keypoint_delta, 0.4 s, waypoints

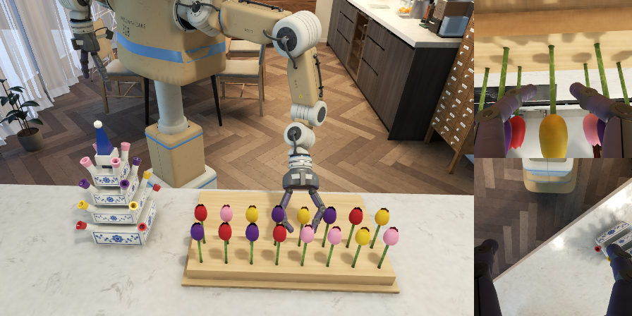R -441 374 963, 0 100 0, 73 0 -69, 126, tips 0 -74 146, 0 74 147. L 159 601 558, -2 67 -74, 100 0 -4, 39, tips 0 28 146, 0 -27 147. Base. Camera 714, 0 57 82, 100 0 0

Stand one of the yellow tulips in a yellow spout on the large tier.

R500500500500500500500500500 L500500500487500501513500500t500493500i500508500 B500500500
